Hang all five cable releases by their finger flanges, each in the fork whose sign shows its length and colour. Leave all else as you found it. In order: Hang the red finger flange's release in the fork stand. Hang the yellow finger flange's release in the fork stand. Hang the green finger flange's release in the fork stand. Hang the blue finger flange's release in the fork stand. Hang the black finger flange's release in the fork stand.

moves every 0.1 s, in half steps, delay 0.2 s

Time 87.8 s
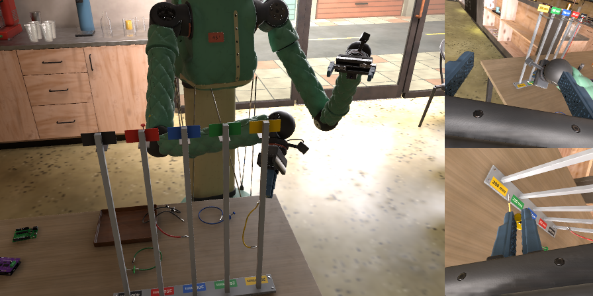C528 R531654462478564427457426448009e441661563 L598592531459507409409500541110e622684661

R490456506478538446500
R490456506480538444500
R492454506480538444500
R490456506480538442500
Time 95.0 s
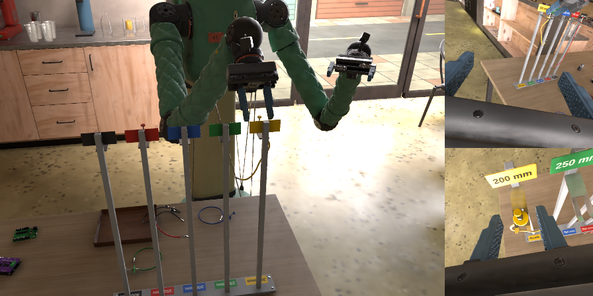C528 R521587442512567427401501485044e460639549 L598592530459507409409500541110e622684661

R434536600504504484500
R419552584508508475488
R410564563513512462500
R409568549519514453500
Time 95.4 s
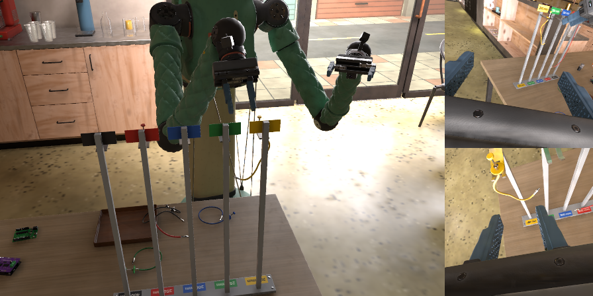C528 R511592462515567427401509488044e454653557 L598592531459507409409500541110e622684661

R410572535524516448500
R407574528529518447500
R409574520530518449500
R409574514534520450500
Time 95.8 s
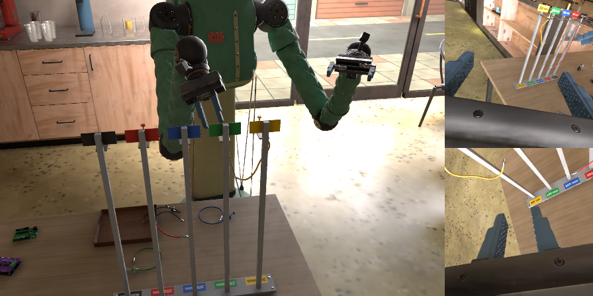C528 R493606471531569434409541500032e453670572 L598592531459507409409500541110e622684661

R410576508537520453500
R411578504540520458500
R412580500544520461500e504506509
R415578497545520463500e461508501
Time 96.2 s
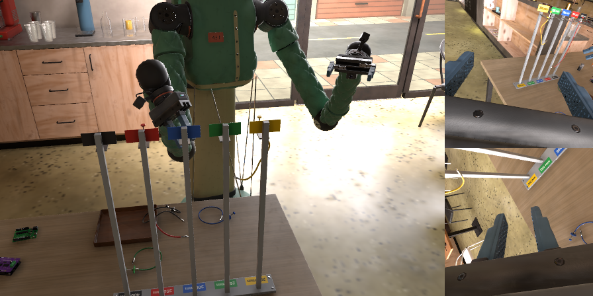C528 R475621473547570446429566525032e459678582 L598592531459507409409500541110e622684661

R414578490546520468500e412510498
R410582488549520472500e384510498
R416582483551520475500e380502497
R421582480552522479500e376494496
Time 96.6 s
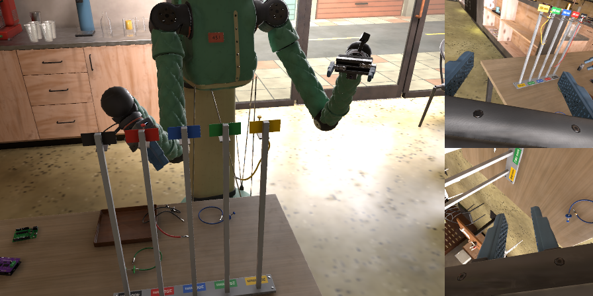C528 R458638472558572462453568556032e452681584 L598592531459507409409500541110e622684661

R424584472554522482500e364482493
R428584467555522486500e355468489
R431586462556522490500e357454481
R437588455555524494500e365436471
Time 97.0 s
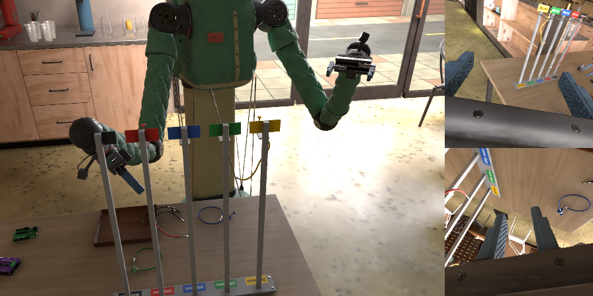C528 R442656466565574481472547584032e426681584 L598592530459508409409500541110e622684661

R449590443548522497500e397424456
R460588433539518501500e457424439
R477580429528514502500e507432426
R497564432518508502500 L505498503
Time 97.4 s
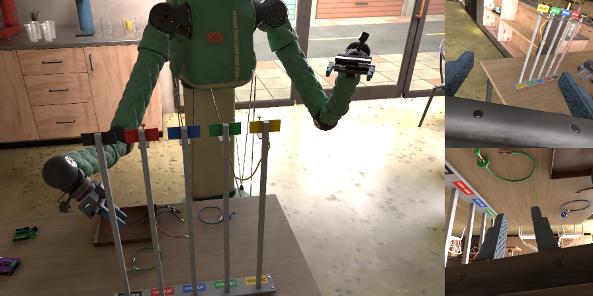C528 R430675456566575499487512598032e399669580 L597592530459508409409500541110e622684661

R509546443508504502500
R512530456502502502500
R509512478 L499496506
R508500494
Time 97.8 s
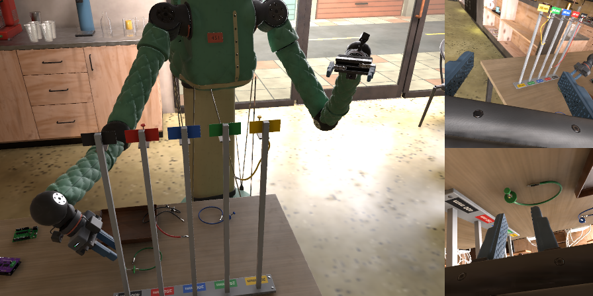C528 R428689442566575505493499600032e401657567 L598592530459508409409500541110e622684661

hold
hold
hold
hold
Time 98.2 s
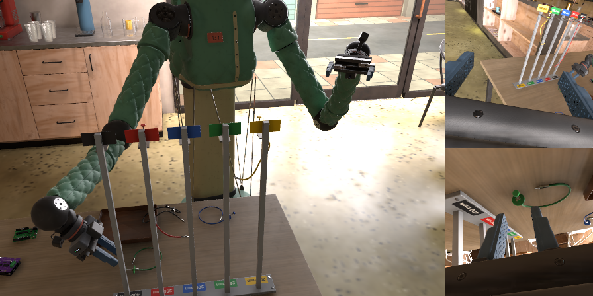C528 R428690440565576505493500600032e403655564 L597592531459508409409500541110e622684661

R503494503 L502498502
R505494503
hold
hold
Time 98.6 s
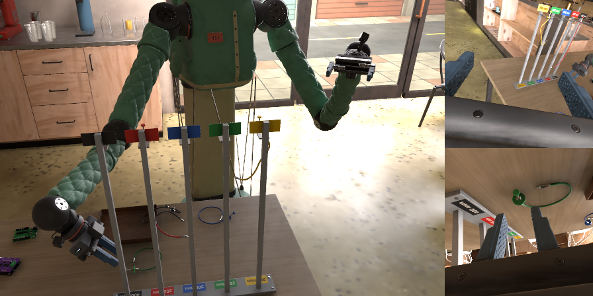C528 R429690440565576505493500600032e403655564 L598592530459508409409500541110e622684661

hold
R507508504
R513522505
R518534504
R516536504
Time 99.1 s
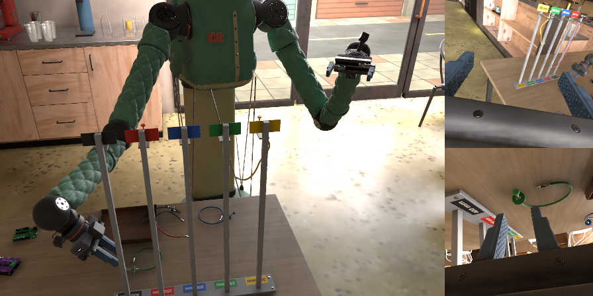C528 R430690440565576504493500600032e404656564 L597592530459508409409500541110e622684661

R514532503
R511524505
R509516504
R507508504
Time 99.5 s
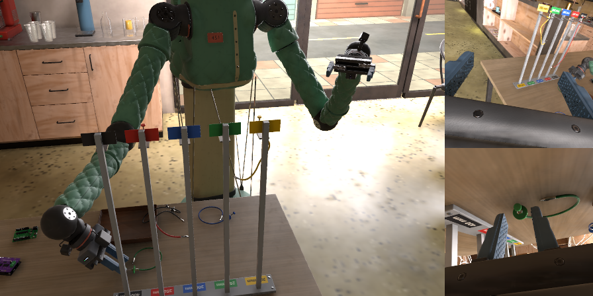C528 R433698441565576505493500600032e406657565 L598592530459508409409500541110e622684661

R503502503500502500500
hold
hold
R502494502500500500468
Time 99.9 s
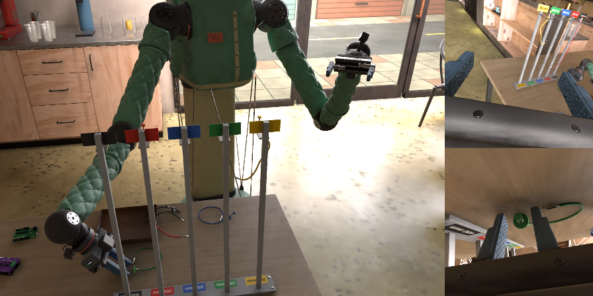C528 R434701441565576504493500600032e407658565 L598592530459508409409500541110e622684661

hold
hold
hold
hold
